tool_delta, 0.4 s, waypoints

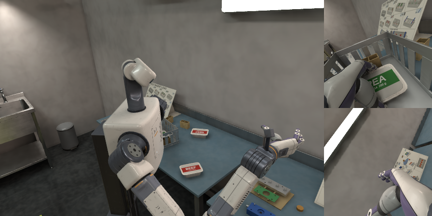R 401 464 750, 24 -6 97, 96 13 -23, 96, tips 15 -12 123, 21 106 124, 4 106 125, -13 107 122, -28 104 102. L -168 978 1749, 23 92 31, 45 18 -87, 96, tips 15 16 121, 21 -105 125, 3 -96 125, -12 -97 121, -28 -103 103. Base. Camera 1013, -4 41 91, 100 9 0

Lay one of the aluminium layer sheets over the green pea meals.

R501500500 L501499496500501500500t500500500i500495498m501486499r500488499l500495497 B500500500
